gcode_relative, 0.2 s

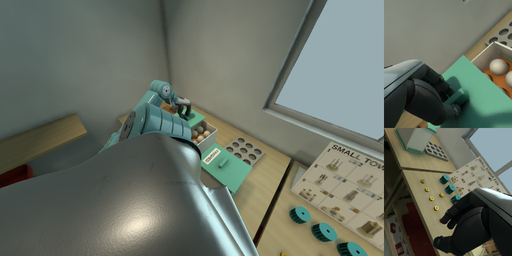R 340 -353 253, 3 2 -100, 51 86 3, 25, tips 15 27 125, 21 67 125, 5 67 125. L 172 632 255, 2 1 -100, -87 -48 -2, 10, tips 15 -34 124, 21 -58 125, 4 -59 125. Base. Head 74 43. Camera 60 80 691, 20 70 -68, 96 -27 0

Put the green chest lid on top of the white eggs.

T1 G91 G1 X0.0 Y0.0 Z0.0 A0.0 B0.0 C0.0 S25.5
T2 G91 G1 X27.4 Y-38.0 Z6.0 A0.0 B-0.2 C-0.5 S0.0
